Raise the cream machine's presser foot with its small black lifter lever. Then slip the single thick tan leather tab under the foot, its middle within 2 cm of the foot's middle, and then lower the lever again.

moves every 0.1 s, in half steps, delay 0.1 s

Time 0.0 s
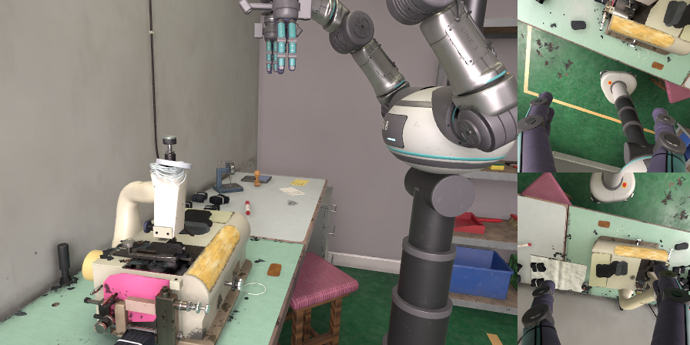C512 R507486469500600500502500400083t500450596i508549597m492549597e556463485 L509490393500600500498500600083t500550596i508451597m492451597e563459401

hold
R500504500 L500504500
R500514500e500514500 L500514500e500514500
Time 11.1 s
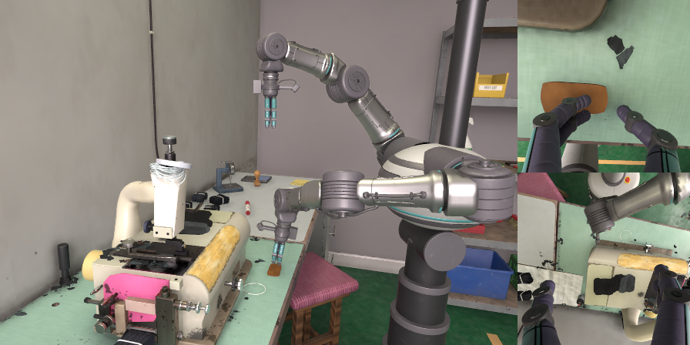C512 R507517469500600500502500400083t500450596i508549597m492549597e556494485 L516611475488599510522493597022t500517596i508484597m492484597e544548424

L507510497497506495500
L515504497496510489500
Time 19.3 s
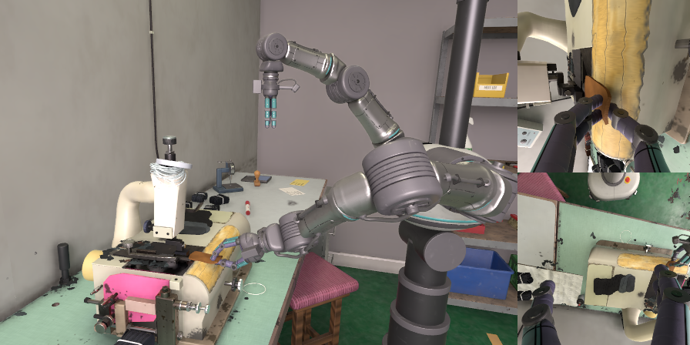C512 R507517469500600500502500400083t500450596i508549597m492549597e556494485 L482579412415545526543589487001t500507598i508494599m492495599e548526367

L479496504497504493500
L481496504498502491500
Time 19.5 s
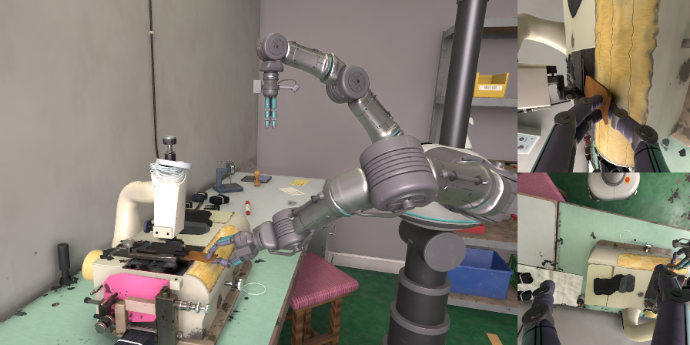C512 R507517469500600500502500400083t500450596i508549597m492549597e556494485 L479579412416547527545588485000t500506598i508494599m492495599e547525368

L487500504495500483500
L491502502493500476500t500490496i500509496
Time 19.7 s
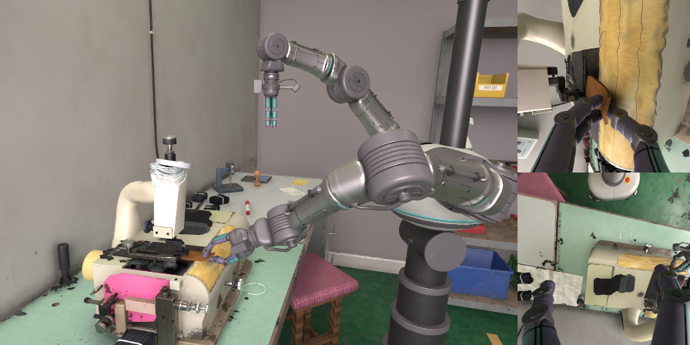C512 R507517469500600500502500400083t500450596i508549597m492549597e556494485 L478578412418551528548586484000t500506598i508494599m492495599e547524370

R500500502 L496502501491500474500t500494497i500506496m500505497
L496504499491500474500t500495498i500506497
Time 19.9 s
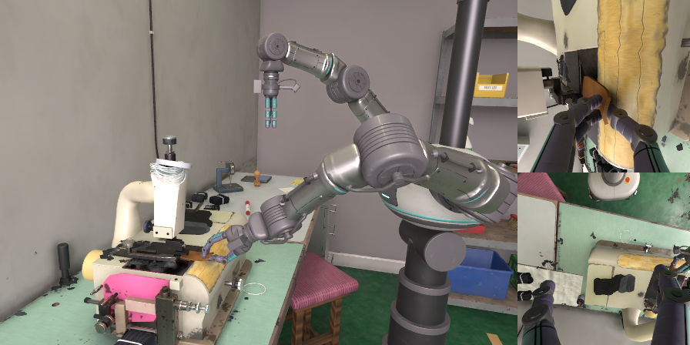C512 R507517469500600500502500400083t500450596i508549597m492549597e556494485 L477578412425561525558579480000t500505598i508493599m492495599e546516378

L498506500491498472500t500501498i500501497m500500498
L498506500491498472500t500499499i500504498m500503499
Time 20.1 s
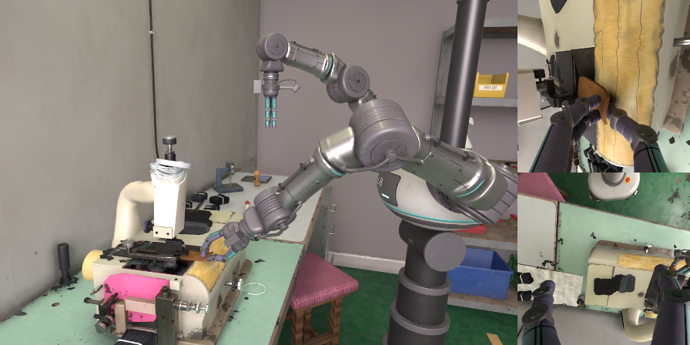C512 R507517469500600500502500400083t500450596i508549597m492549597e556494485 L477578412432569523566572478001t500505597i508492598m492493598e545512386

L498506500491500474500t500503499i500502498m500500499
L500506498491500474500i500503498m500502498
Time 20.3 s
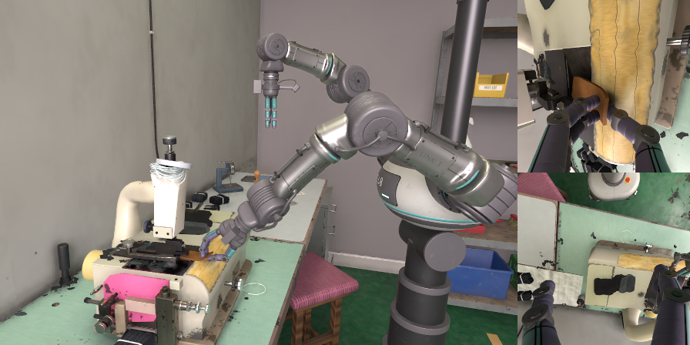C512 R507517469500600500502500400083t500450596i508549597m492549597e556494485 L477578412439576521572565476001t500505596i508491598m492493598e545510396

L500506498491500474500t500507499i500500497m500498498
L500506500493500474500t500505500i500502498m500501499
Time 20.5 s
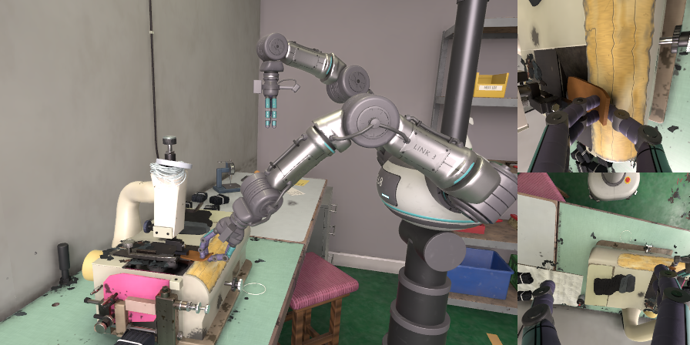C512 R507517469500600500502500400083t500450596i508549597m492549597e556494485 L477579412444581519577559474003t500506596i508492597m492492597e545510400

L498506500492498478500t500508500i500499498m500497499
L500506498494498480500t500507501i500498500m500496500
